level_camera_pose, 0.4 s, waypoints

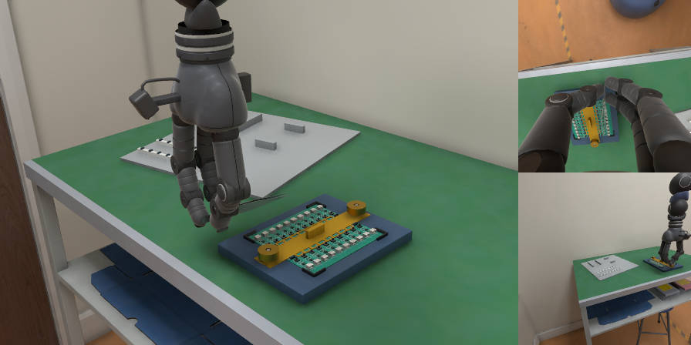R -68 332 633, -3 100 -2, -50 0 87, 0, tips 0 -12 176, 15 10 178, -15 11 178. Camera 1189, -2 41 91, 100 5 0
R483583408497600498450500587000t500500500i500500500m500500500

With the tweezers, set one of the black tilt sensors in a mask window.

R467582428491599494440499580000t500503499i500498499m500498499
